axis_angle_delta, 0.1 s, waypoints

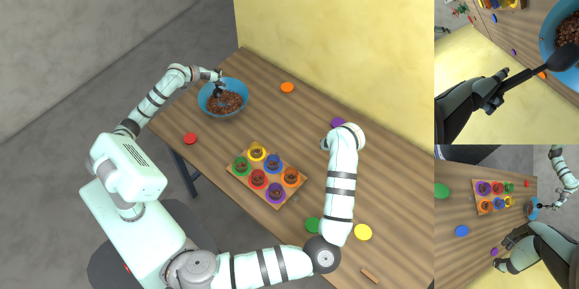R 617 -215 328, 61 -20 -77, -23 88 -41, 26, tips 13 20 104, 17 59 105, 4 59 105. L 630 378 246, 89 31 -33, -30 95 8, 0, tips 55 -80 66, 19 -34 51, 4 -35 46. Base. Camera 58 -500 1292, 26 49 -83, 76 -63 -13

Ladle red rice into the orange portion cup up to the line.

right position: 0.0 -0.1 0.0; rotation: -0.92 0.38 0.04 0.9; gripper: 2.6; thumb: 0.0 0.0 0.0; middle: 0.0 0.0 0.0
left position: 1.9 8.5 -0.2; rotation: -0.29 0.13 0.95 10.2; thumb: -0.1 0.0 0.1; index: 0.1 -0.2 -0.3; middle: 0.0 -0.4 -0.1
base: 0.0 0.0 0.0
